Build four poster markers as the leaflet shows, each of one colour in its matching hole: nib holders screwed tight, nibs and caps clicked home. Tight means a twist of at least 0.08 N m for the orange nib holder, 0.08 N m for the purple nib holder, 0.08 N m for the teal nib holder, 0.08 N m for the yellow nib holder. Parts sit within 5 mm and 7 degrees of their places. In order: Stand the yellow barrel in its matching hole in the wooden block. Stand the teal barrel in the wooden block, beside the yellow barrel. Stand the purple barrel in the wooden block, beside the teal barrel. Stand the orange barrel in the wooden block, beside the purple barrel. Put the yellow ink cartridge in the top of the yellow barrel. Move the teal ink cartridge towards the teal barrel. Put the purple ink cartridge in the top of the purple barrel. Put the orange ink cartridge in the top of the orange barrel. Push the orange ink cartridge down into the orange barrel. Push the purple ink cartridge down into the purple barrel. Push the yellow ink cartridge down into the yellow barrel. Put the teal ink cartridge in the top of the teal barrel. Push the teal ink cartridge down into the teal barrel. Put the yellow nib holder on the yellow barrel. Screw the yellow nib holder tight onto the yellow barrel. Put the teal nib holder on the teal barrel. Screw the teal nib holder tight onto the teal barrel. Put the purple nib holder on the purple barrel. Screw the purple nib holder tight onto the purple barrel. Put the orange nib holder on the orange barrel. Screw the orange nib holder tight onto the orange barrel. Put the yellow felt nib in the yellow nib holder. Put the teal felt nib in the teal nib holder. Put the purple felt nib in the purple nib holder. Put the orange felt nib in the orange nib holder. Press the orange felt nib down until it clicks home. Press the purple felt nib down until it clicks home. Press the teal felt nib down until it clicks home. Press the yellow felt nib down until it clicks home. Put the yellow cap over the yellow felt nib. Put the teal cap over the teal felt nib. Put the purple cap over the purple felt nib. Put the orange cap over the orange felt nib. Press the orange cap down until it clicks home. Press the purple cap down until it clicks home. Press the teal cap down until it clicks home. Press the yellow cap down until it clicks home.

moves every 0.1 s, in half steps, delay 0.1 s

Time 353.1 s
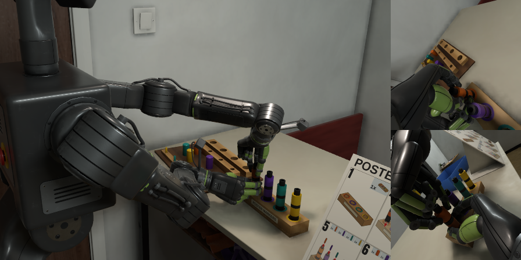C521 R548645520578528555558501418017t516530624i523562625m508562625r490543556l478542551e500615442 L549634519499600500512500401018t515469624i524436626m506436625r491460560l479461555e478578512

L496500502499582498500r500499497l500499498e455500592
L496500502499594498500
L496498500498600501500
L496498500498602501500r499499499l500499498e438492577
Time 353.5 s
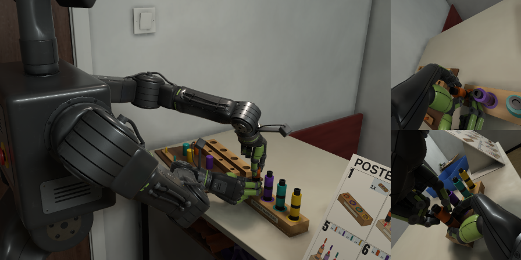C521 R548645520578528555558501418017t516530624i523562625m508562625r490543556l478542551e500615442 L549634520499600500447499415018t515469624i524436626m506436625r491459557l479460553e467577531

L497498499498604501500
L498500501497604499500
L500500500497596499500r500498499e457494539
L500498500499584498500e474482526
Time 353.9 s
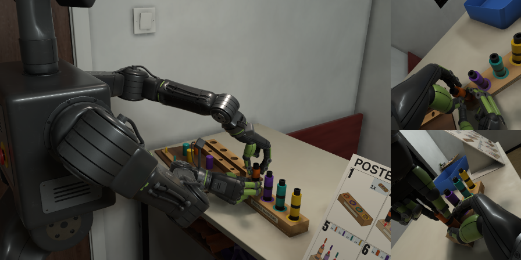C521 R547645520578528555558501418017t516530624i523562625m508562625r490543556l478542551e500615442 L549635520499600499403499474018t515469624i524436626m506436625r490458556l478459551e455576543

L502498499499576498500
L502498499500572500500
L500498500500570500500
Ri499488496 L500498500500568500500
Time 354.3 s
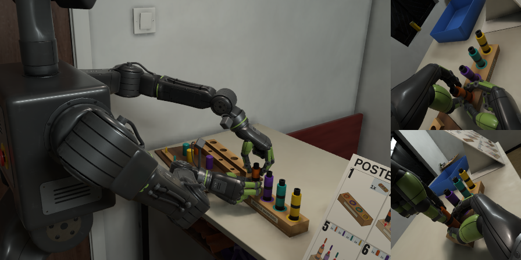C521 R548645520578528555558501418017t515530624i523562624m508562625r490543556l478542551e500616442 L549634521499600499404499528018t515469624i524436626m506436625r490457556l478459551e454576545

L500498500500572500500
L500500500500576500500
L501500497500576500500t501487496i499508498m500506498
L500498496499554498500t500495498i500503499m500502499
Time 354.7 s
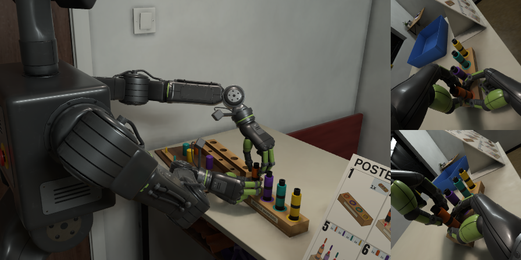C521 R548645520578528555558500418017t515530624i524562625m508562625r490543556l478542551e500616442 L549634521499600499432500573018t515469624i524436626m506436625r490457556l478459551e462580536

L498498496499524498500t500501500i500499500m500499500
R497496499502500499500 L497498499502500499500t500503500i500497500m500497500
L497496499503484501500t500504500i500495500m500495500
L497496499503460501500t500506500i500494500m500494500r500501502l501502502e468494532
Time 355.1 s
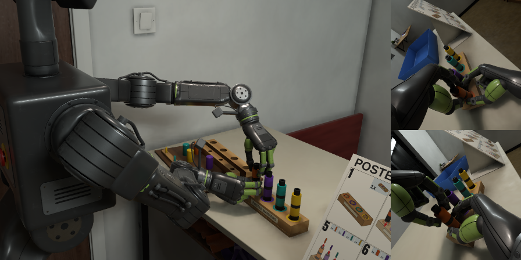C521 R548644520579527555557501418017t516530624i525562625m508562625r490543556l478542551e500616443 L549634521499600499436500577024t515472624i524433626m506433625r490457556l478459551e463580535

L497498497502436499500t500504500i500497500m500497500r500502506l500502505
L497496497499426498500r500502504l500501504
L498498494499426498500i500501500r500503504l500501503
Rt504531487m497484493 L500496494500428500500r500502503
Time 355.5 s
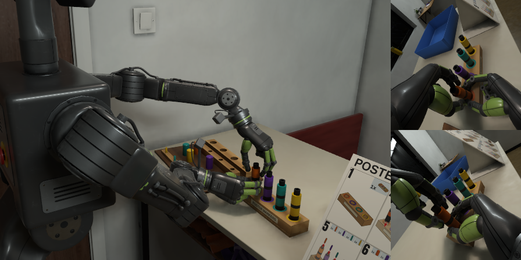C521 R547644520579527555557501418017t516530624i525562625m508562625r490543556l478542551e499615443 L549635521499600500407499536031t515476624i524430626m506430625r490459561l478461555e454577544

L500498494498428501500r500501503l501500502e493500505
L500498496498426501500r500500502l501500502
Rm500486494 L500498496500420500500r500500502
L500496496502412499500r500500502l500500502
